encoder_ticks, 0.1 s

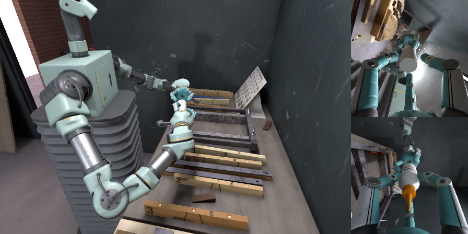R joints 36 40 -43 111 -69 52 132, 429 -11 271, 0 100 -1, 50 1 86, 38, tips 0 -28 146, 23 13 146, -23 12 146. L joints 36 48 -44 108 -55 56 -32, 430 70 271, -1 -100 1, 87 0 50, 56, tips 0 36 147, 31 -18 147, -31 -18 147. Torso joints 431. Base. Camera 436 -794 663, -4 88 -48, 100 3 -3
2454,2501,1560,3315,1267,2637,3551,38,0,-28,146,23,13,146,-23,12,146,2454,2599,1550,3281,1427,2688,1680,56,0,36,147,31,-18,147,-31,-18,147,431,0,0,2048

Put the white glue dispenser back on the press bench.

2482,2522,1552,3305,1259,2659,3558,23,0,-12,140,4,1,137,-4,1,137,2433,2638,1582,3258,1455,2753,1623,56,0,36,147,32,-18,147,-32,-18,147,431,0,0,2048
